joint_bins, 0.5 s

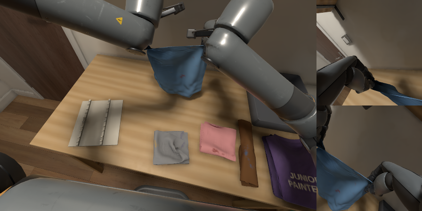R joints 48 42 -37 127 27 -99 59, 569 -88 286, 21 -2 -98, 98 5 21, 0, tips 15 41 124, 24 54 125, 6 52 126, -13 48 121. L joints 125 64 -118 126 67 -75 128, 586 129 287, 21 -2 -98, -79 -60 -16, 0, tips 17 -38 124, 24 -51 125, 6 -48 125, -13 -48 121. Torso joints 596. Base. Head 8 55. Camera 122 10 580, 57 8 -82, 14 -99 0

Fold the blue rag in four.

128 128 128 128 128 128 128 0 128 128 128 128 128 128 128 128 128 128 128 128 128 128 128 128 128 128 128 0 128 128 128 128 128 128 128 128 128 128 128 128 128 128 128 128 128 128
